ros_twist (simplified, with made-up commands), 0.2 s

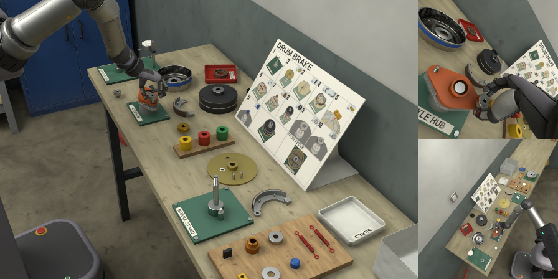R 475 -192 95, 0 0 -100, 95 -32 0, 35, tips 13 15 104, 20 63 106, 5 63 106, -8 34 55. Base. Camera -152 -1407 898, 47 66 -59, 82 -58 0

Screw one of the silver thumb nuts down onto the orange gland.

twist: {linear: {x: -0.001, y: 0.002, z: -0.001}, angular: {x: 0.00, y: 0.00, z: 2.24}}
gripper: {position: 0.036}
thumb: {thumb_x: 0.000, thumb_y: 0.000, thumb_z: 0.000}
index: {index_x: 0.000, index_y: 0.000, index_z: 0.000}
middle: {middle_x: 0.000, middle_y: 0.000, middle_z: 0.000}
ring: {ring_x: 0.000, ring_y: 0.000, ring_z: 0.000}
cmd_vel: {linear: {x: 0.000, y: 0.000}, angular: {z: 0.00}}
